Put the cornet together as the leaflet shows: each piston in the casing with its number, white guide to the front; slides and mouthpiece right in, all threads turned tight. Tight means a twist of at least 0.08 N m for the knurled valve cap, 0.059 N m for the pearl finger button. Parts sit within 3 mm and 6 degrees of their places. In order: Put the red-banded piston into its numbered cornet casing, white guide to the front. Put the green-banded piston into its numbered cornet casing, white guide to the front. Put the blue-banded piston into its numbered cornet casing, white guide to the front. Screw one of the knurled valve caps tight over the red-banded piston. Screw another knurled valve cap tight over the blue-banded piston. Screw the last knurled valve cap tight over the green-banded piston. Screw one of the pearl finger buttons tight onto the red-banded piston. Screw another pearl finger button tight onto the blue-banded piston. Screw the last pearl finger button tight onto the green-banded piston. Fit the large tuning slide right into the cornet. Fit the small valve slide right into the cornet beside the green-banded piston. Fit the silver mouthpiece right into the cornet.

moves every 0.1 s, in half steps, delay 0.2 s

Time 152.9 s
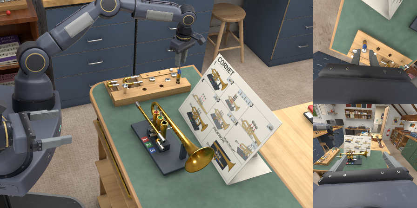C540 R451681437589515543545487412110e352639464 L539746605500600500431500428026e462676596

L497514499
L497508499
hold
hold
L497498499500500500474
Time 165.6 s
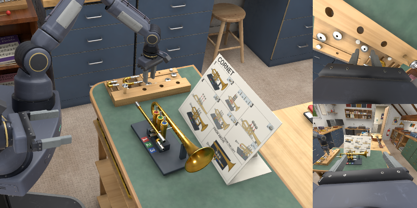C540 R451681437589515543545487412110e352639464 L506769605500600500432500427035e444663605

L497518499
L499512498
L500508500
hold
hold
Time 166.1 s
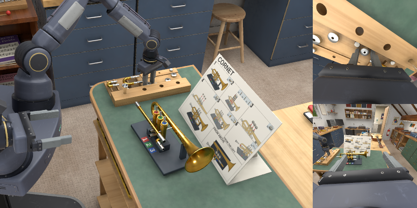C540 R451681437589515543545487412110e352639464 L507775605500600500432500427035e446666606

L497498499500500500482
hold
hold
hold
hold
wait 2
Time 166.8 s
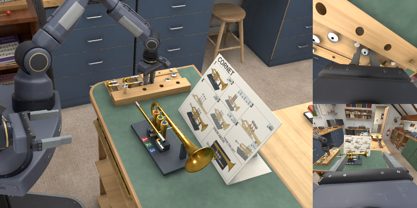C540 R451681437589515543545487412110e352639464 L507775605500600500432500427027e446667606

hold
L499468498
L500436496501498497500
L500412486504492491500
L503402472505486482500
L510400449508480471500e442430464
L513406430507476462500
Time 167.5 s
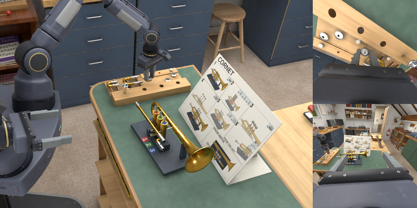C540 R451681437589515543545487412110e352639464 L507764604503600501434503425027e441659603

L514414413502476466500
L513424404494476475500
L512434395489476486500
L510442392484476493500
L508450389482476497500
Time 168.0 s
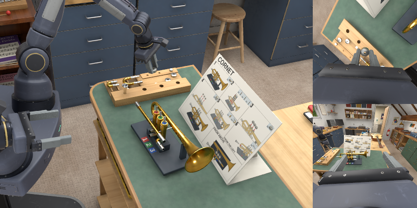C540 R451681436589515543545487412110e352639464 L511740585529595508454521414027e428643592

L508456389483476499500
L507464387484476508500
L503470382486476519500
L502480380490476530500
L500492384495478536500
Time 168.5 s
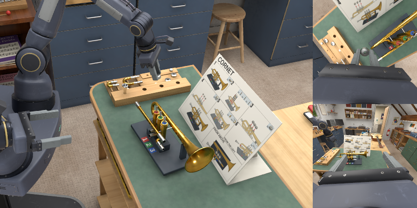C540 R451681436589515543545487412110e352639464 L513727554529596501476508403027e430641584

L499514397498480534500e587542443
L499536420502484525500e571540451
L498542456502490511500e542528469
L498538485
L497520502
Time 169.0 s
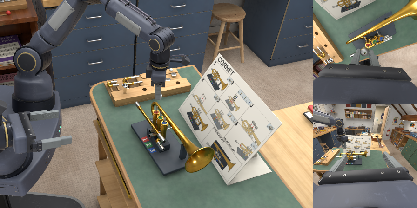C540 R451681436589515543545487412110e352639464 L514728526501600500495500400027e452649570

L498508504500500500500
hold
hold
hold
hold
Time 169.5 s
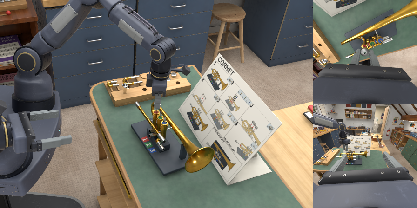C540 R451681436589515543545487412110e352639464 L514734524500600500497500400027e454652568

hold
hold
L497498502
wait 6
L498502501
L497508502
L496514500
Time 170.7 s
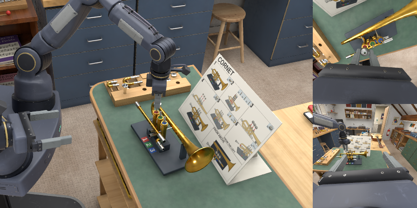C540 R451681436589515543545487412110e352639464 L514733524500600500497500400027e454651569

L496518500
L497522502
L498522501
L497520499
L497516499
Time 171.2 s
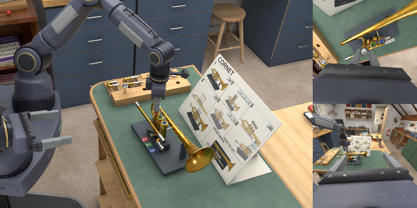C540 R451681436589515543545487412110e352639464 L514738524500600500497500400027e455652568

L498510501
L498506501
hold
hold
hold
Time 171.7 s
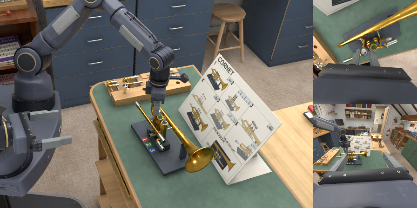C540 R451681436589515543545487412110e352639464 L514742524500600500497500400027e456654568

L497500502500532500500
L497502502498566501500
L498502501498578501500
L498500501500576500500
L498500501502576499500
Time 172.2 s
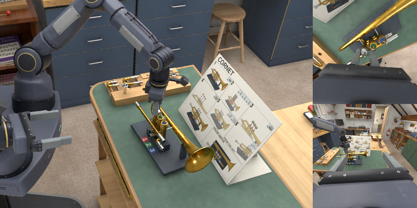C540 R451681436589515543545487412110e352639464 L514743524500600500473500404027e457655570

L498502501500578500500
L498500501500576500500e510516520
L498500501500578500500
L498500501500578500500
L498500501499578498500
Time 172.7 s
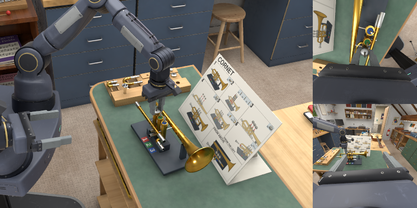C540 R451681436589515543545487412110e352639464 L514743524500600500415500447027e459658574

L498500501500576500500
L498500501500578500500
L498500501500578500500
L498500501500572500500e509518514
L498500501500544500500
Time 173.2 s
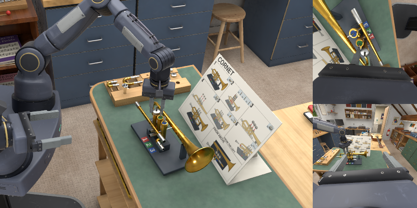C540 R451681436589515543545487412110e352639464 L514743524500600500402500518027e461662577

L498500501500516500500
hold
hold
L498500501500502500510
L498500501500498500507
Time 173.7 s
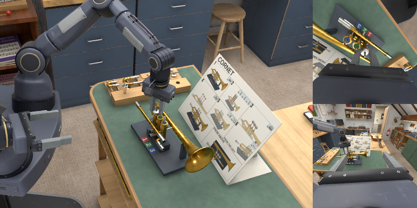C540 R451681436589515543545487412110e352639464 L514743524500600500414500550027e462664579

L498500501500464500500
L497498499499426498500
L497498499500412500500
L497498499500408500500
L500498500500406500500e493486485
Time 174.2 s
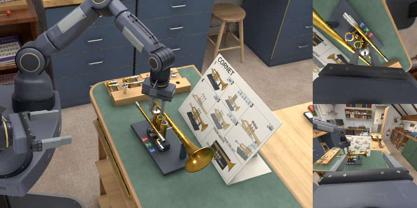C540 R451681436589515543545487412110e352639464 L514743524500600500403500526034e461662578

L497498499500408500500
L498498501500408500500
L497498499500406500500
L497498499500408500500
L497498499500408500500e494490487
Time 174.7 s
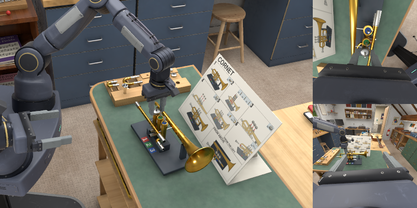C540 R451681436589515543545487412110e352639464 L514743524500600500418500442034e459658573

L498498501500410500500
L498498501500414500484
L498498501500446500500
L504498500501490497500
L507498503501544497500
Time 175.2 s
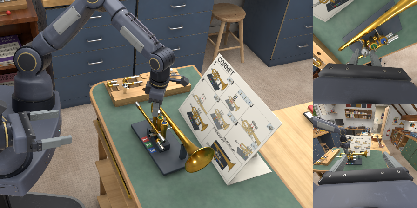C540 R451681436589515543545487412110e352639464 L513743524499600500489500401034e457654569

L507498500498588497500
L507498500498608497500
L506498498499614498500
L505498497499614498500e513522525
L504498495498616497500
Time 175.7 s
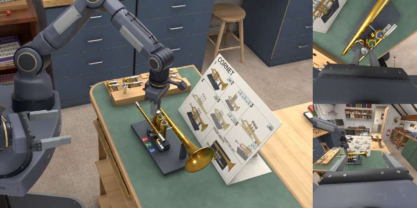C540 R451681436589515543545487412110e352639464 L513743525499600500447500415027e458656571

L503498493496612498500
L501498494497612499500
L500498493497614499500
L498498494497608499510e512524519
L496496493497570499507
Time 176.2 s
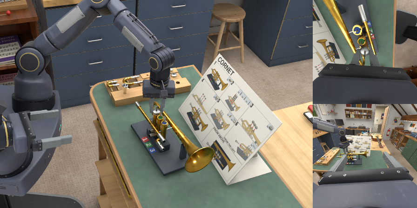C540 R451681437589515543545487412110e352639464 L514743525500600501400500503027e461661577

L496496493498522501500
L496498493499470498500
L497498492499430498500
L498498497499412498500
L500498500498406501500
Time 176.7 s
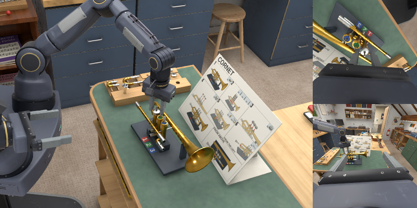C540 R451681437589515543545487412110e352639464 L514743524500600500409500542034e462663579

L498498501498406501500e494488490
L498498501500408500500
L497498502500406500500
L497498499500408500500
L498498501500408500500
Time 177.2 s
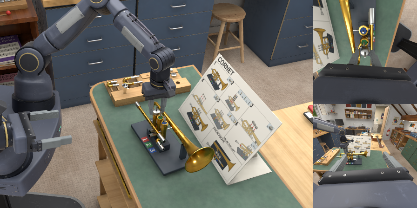C540 R451681436589515543545487412110e352639464 L514743524500600500409500458034e460659574

L498498501500406500500e493488485
L497498499500410500500
L497498499500414500483
L498498501502446499500
L498498501500490500500
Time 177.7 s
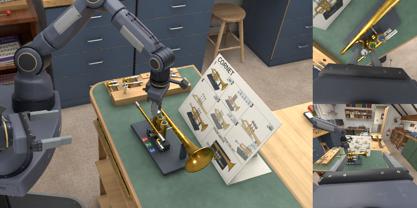C540 R451681436589515543545487412110e352639464 L514743524500600500474500404034e457655570

L498498501500546500500
L498498501500590500500
L498498501500608500500e510518527
L498498501500610500500
L498498501500610500500
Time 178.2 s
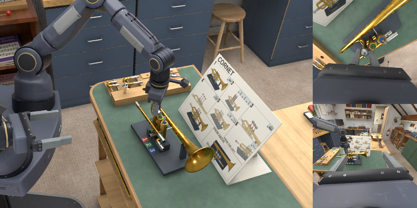C540 R451681436589515543545487412110e352639464 L514743524500600500464500407027e458655570

L498498501500610500500
L498498501500608500500
L498498501500608500500e510522524
L498498501500610500500
L498498501500604500510
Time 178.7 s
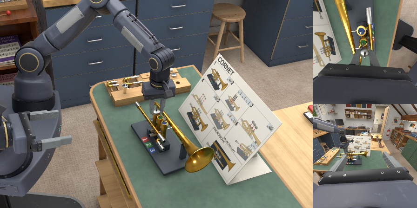C540 R451681436589515543545487412110e352639464 L514743524500600500401500484027e460660575

L498498501500566500507
L498498501500518500500
L498498501500466500500
L498498501500426500500
L498498501500408500500
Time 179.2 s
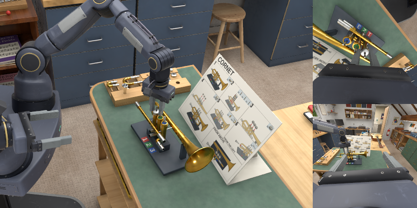C540 R451681436589515543545487412110e352639464 L514743524500600500415500552027e462664579

L497498499500406500500e494488487
L498498501500408500500
L498498501500408500500
L497498499500408500500
L497500499500406500500
